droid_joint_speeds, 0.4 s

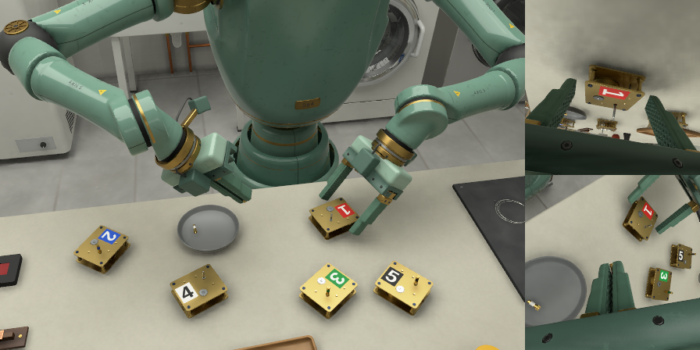R joints 83 70 -73 110 -87 73 -143, 489 -230 892, 6 65 -76, 42 67 61, 3. L joints 77 24 -77 102 87 -66 -166, 508 -58 827, 14 -62 -77, 98 22 0, 84. Torso joints 218. Camera 1077 -355 1478, -71 19 -67, 26 97 0

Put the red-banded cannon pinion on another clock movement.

[0.08, -0.14, -0.10, 0.42, -0.59, -0.56, -0.18, 1.00, -0.01, 0.00, 0.00, -0.01, 0.00, 0.00, -0.01, 0.44, 0.000]
